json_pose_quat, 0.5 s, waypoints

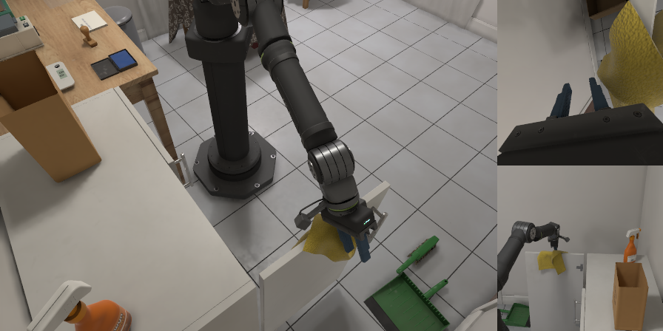R 785 473 809, 38 38 -84, -59 -59 -54, 36. Camera 1087 315 1490, -59 -13 -80, -16 99 -4
{"arm": {"position": [0.785, 0.473, 0.809], "rotation": [0.261, -0.886, 0.367, -0.108], "gripper": 0.036}}

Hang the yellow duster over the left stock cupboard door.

{"arm": {"position": [0.773, 0.462, 0.893], "gripper": 0.048}}
